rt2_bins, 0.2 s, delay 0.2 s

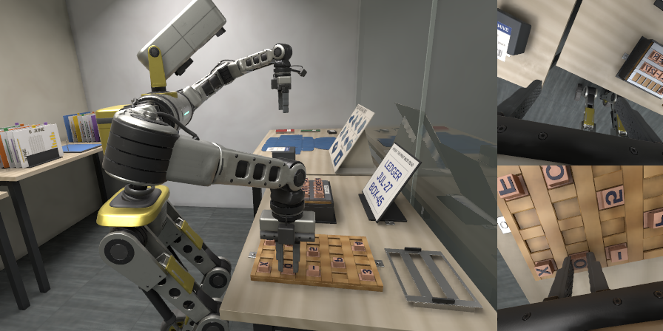R 359 -347 791, 0 0 -100, 97 -23 0, 21. L 447 276 1067, 0 0 -100, 0 -100 0, 110. Base. Camera 275 -892 1183, 2 96 -28, 100 -3 -5

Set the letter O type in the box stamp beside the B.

0 129 132 151 128 128 128 255 128 128 128 128 128 128 0 128 128 128
